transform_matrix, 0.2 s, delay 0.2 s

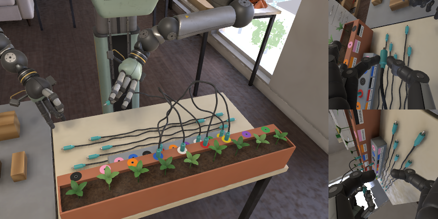R 462 -321 133, 71 47 -52, -50 -17 -85, 24, tips 0 -22 129, 23 103 129, 0 20 131, -23 102 129. L 487 -156 179, 44 -66 -61, -84 -7 -54, 7, tips 0 13 144, 23 -79 145, 0 -11 145, -23 -77 145. Base. Camera 1162 -278 711, -70 32 -64, 37 93 7
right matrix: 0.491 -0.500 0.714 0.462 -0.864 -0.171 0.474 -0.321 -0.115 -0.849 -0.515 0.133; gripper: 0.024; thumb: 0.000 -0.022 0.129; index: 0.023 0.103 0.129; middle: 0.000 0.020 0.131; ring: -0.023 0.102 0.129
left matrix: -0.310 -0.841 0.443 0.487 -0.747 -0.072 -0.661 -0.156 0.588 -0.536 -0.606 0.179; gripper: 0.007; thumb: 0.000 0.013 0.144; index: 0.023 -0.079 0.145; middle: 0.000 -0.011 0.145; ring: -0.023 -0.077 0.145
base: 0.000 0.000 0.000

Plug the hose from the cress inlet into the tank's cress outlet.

right matrix: 0.309 -0.790 0.530 0.456 -0.942 -0.177 0.285 -0.336 -0.131 -0.587 -0.799 0.116; index: 0.023 0.103 0.128; middle: 0.000 0.021 0.131
left matrix: -0.594 -0.716 0.366 0.495 -0.737 0.301 -0.605 -0.154 0.323 -0.629 -0.707 0.186; gripper: 0.000; thumb: 0.000 -0.013 0.129; middle: 0.000 0.029 0.118
